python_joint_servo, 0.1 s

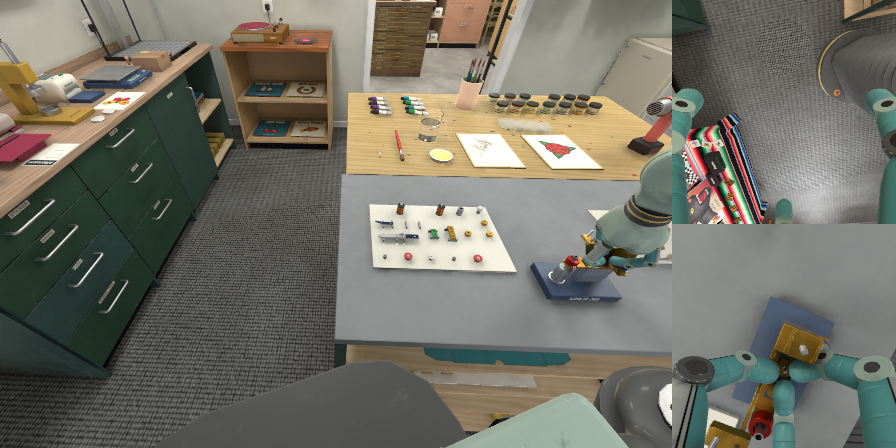R joints 67 103 -79 103 104 -92 -121, 276 -670 93, 3 -26 -97, -88 45 -15, 11, tips 0 -13 132, 13 7 133, -11 6 133. L joints 3 135 5 100 -79 109 -114, 336 443 398, 0 0 -100, 0 -100 0, 142, tips 0 82 147, 71 -41 147, -71 -41 147. Torso joints 410. Base. Head -18 45. Camera 100 -26 567, 67 -22 -71, -31 -95 0
right.servo_j([1.169, 1.791, -1.375, 1.790, 1.820, -1.598, -2.110])
right.gripper.move(0.011)
right.move_thumb(0.000, -0.013, 0.132)
right.move_index(0.013, 0.007, 0.133)
right.move_middle(-0.011, 0.006, 0.133)
left.servo_j([0.054, 2.354, 0.088, 1.742, -1.386, 1.901, -1.998])
left.gripper.move(0.142)
left.move_thumb(0.000, 0.082, 0.147)
left.move_index(0.071, -0.041, 0.147)
left.move_middle(-0.071, -0.041, 0.147)
torso.move(0.410)
base.move(0.000, 0.000, 0.000)
head.move(-0.316, 0.786)

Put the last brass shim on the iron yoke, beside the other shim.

right.gripper.move(0.014)
right.move_thumb(0.000, -0.015, 0.132)
right.move_index(0.014, 0.007, 0.133)
right.move_middle(-0.014, 0.007, 0.133)
head.move(-0.314, 0.786)
